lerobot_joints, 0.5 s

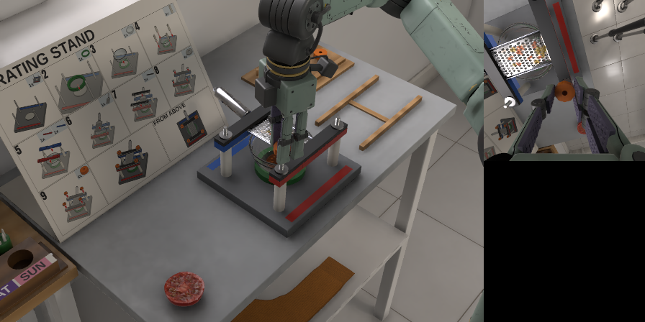R joints 9 105 -64 118 -64 105 -152, 451 300 168, 0 0 -100, -100 4 0, 29. Torso joints 584. Base. Camera -204 772 882, 63 -38 -68, -51 -86 0
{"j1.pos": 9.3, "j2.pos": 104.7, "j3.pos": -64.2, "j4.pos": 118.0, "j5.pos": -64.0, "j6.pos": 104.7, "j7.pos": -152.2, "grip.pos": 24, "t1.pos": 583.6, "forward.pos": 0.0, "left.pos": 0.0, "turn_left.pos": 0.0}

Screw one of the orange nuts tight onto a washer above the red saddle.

{"j1.pos": 8.3, "j2.pos": 104.0, "j3.pos": -65.2, "j4.pos": 118.7, "j5.pos": -64.9, "j6.pos": 104.1, "j7.pos": -153.1, "grip.pos": 0, "t1.pos": 583.6, "forward.pos": -0.2, "left.pos": 0.2, "turn_left.pos": 0.0}
